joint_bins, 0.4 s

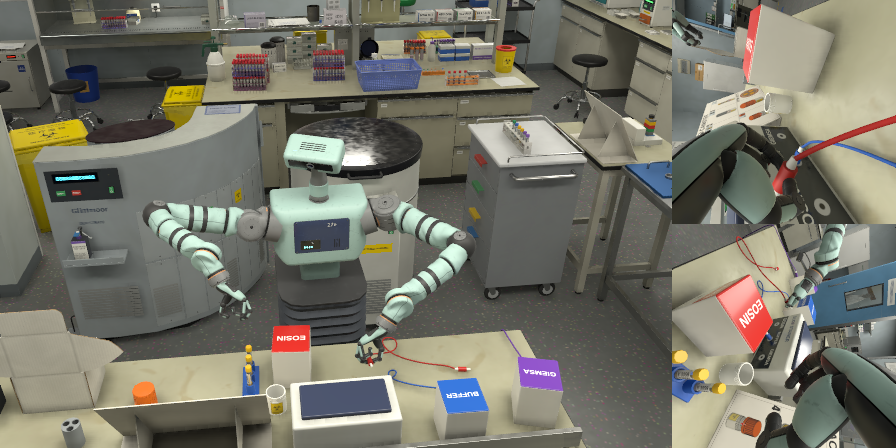R joints 29 106 -19 128 115 -45 -27, 422 -299 252, 44 -17 -88, 34 94 -1, 19, tips 14 17 90, 14 62 91, 5 36 62. L joints 82 59 -86 105 85 -30 -24, 526 88 122, 51 -2 -86, 3 100 0, 3, tips 15 -28 90, 15 -50 92, 5 -38 52. Torso joints 286. Base. Camera 1918 -198 1427, -86 12 -50, 14 99 -1

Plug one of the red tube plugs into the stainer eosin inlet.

129 127 128 128 127 126 130 61 128 128 128 128 128 128 128 128 128 128 128 128 128 129 128 127 0 128 128 128 128 128 128 128 128 128 128 128 128 128
